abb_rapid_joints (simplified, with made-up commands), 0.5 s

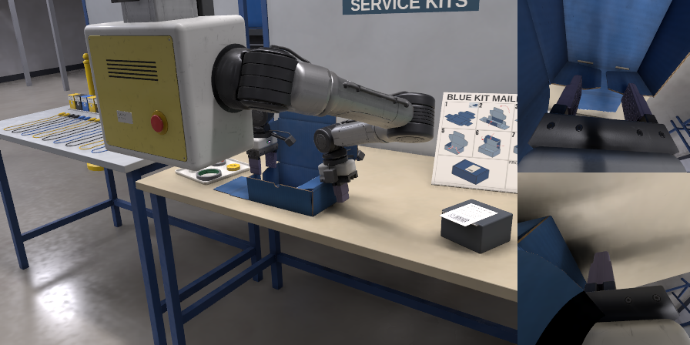R joints 69 25 -101 93 65 -83 73, 486 -117 843, 0 -20 -98, 1 -98 20, 0. L joints 78 38 -107 103 75 -69 -21, 481 168 887, -1 0 -100, -100 1 1, 65. Torso joints 399. Base. Camera -694 -838 1416, 71 62 -33, 64 -77 -7
T_ROB_R: MoveAbsJ [68.6,25.4,-101.0,93.2,65.4,-82.8,73.2], v10, fine, tool0;
T_ROB_R: g_MoveTo 0.0;
T_ROB_L: MoveAbsJ [78.5,37.5,-107.4,103.0,75.4,-69.3,-20.7], v10, fine, tool0;
T_ROB_L: g_MoveTo 64.8;
Set_torso [398.7];
Set_base [0.0,0.0,0.0];

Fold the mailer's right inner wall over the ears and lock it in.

T_ROB_R: MoveAbsJ [67.9,27.4,-98.6,96.4,66.1,-80.0,73.9], v30, fine, tool0;
T_ROB_R: g_MoveTo 3.4;
T_ROB_L: MoveAbsJ [77.7,37.5,-107.8,103.2,74.8,-68.8,-20.2], v20, fine, tool0;
T_ROB_L: g_MoveTo 65.7;
Set_torso [397.5];
